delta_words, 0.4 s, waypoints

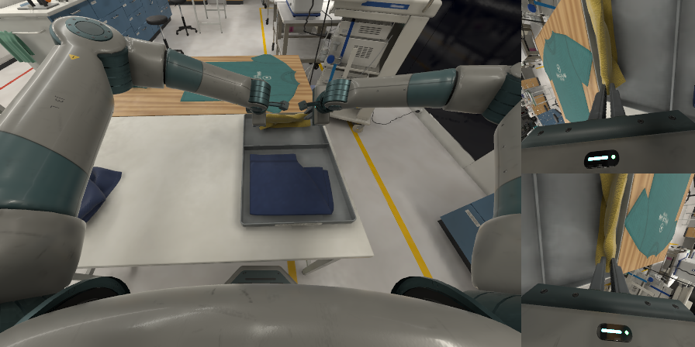R 203 471 643, -7 75 66, -2 -66 75, 12. L -2 469 634, 3 75 66, 2 66 -75, 9. Base. Head 0 54. Camera 1384, 0 82 58, 100 0 0

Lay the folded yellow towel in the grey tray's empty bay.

R down 30 near 33 tipnear 8 close 3 L down 31 near 32 tipnear 8 close 2 B500500500
